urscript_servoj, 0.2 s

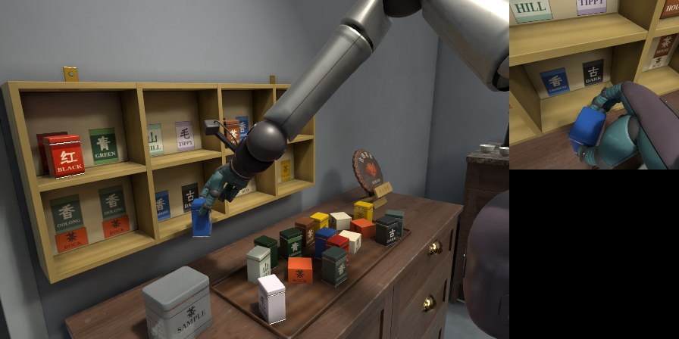R joints 23 53 41 104 44 -33 -12, 660 98 1008, 36 47 -80, 79 -61 0, 48, tips 15 14 124, 23 77 125, 7 76 125, -10 42 56, -22 42 51. Torso joints 797. Base. Camera 99 472 1241, 70 -68 -22, -70 -71 -4
servoj([0.4034, 0.9274, 0.7121, 1.8092, 0.7732, -0.5699, -0.2048])
rq_move(129)
set_thumb([0.015, 0.014, 0.124])
set_index([0.023, 0.077, 0.125])
set_middle([0.007, 0.076, 0.125])
set_ring([-0.010, 0.042, 0.056])
set_little([-0.022, 0.042, 0.051])
set_torso([0.797])
set_base([0.000, 0.000, 0.0000])

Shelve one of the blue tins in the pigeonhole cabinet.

servoj([0.2276, 0.9194, 0.6933, 1.7594, 1.1020, -0.8651, -0.1518])
rq_move(167)
set_thumb([0.016, 0.030, 0.122])
set_index([0.022, 0.069, 0.124])
set_middle([0.006, 0.069, 0.124])
set_little([-0.022, 0.041, 0.052])
set_base([0.000, 0.000, 0.0001])
